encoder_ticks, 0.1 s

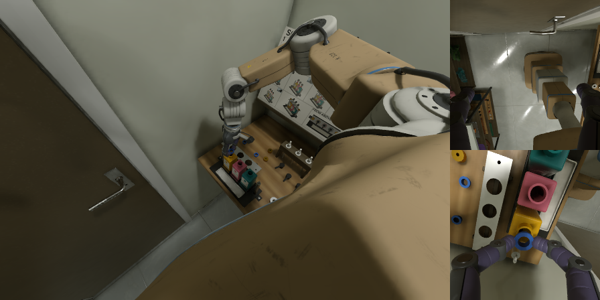R joints 87 44 -116 101 -62 -8 41, 357 -322 1011, 0 0 -100, -26 97 0, 19, tips 0 -19 145, 0 16 145. L joints 152 10 -138 83 -72 63 -124, 394 228 1414, 0 0 -100, 0 -100 0, 126, tips 0 75 146, 0 -74 147. Torso joints 725. Base. Head -40 55. Camera 71 -48 1583, 44 -37 -82, -64 -77 0
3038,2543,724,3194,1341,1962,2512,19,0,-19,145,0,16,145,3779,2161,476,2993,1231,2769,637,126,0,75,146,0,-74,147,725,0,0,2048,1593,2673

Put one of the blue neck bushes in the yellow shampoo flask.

3037,2544,724,3193,1342,1963,2511,4,0,-12,142,0,5,141,3779,2161,477,2993,1231,2769,637,126,0,75,146,0,-74,147,725,0,0,2048,1594,2673
